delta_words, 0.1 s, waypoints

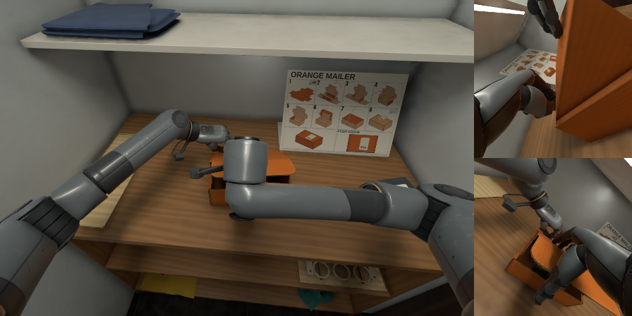R -11 437 375, -1 99 12, -6 -12 99, 96, tips 17 -18 120, 29 106 123, 6 107 125, -18 107 121. L -38 517 540, 31 92 26, -93 35 -13, 0, tips 16 -45 122, 24 -52 125, 6 -49 123, -13 -42 58. Base. Head 0 46. Camera 596, 0 72 70, 100 0 0

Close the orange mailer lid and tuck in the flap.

R right 2 down 8 away 8 tipaway 5 cw 1 close 7t501516505i500500500m500501500r500499500 L right 1 down 4 near 3 cw 1 open 1t505476488i499517492m500511494r500499499 B500500500
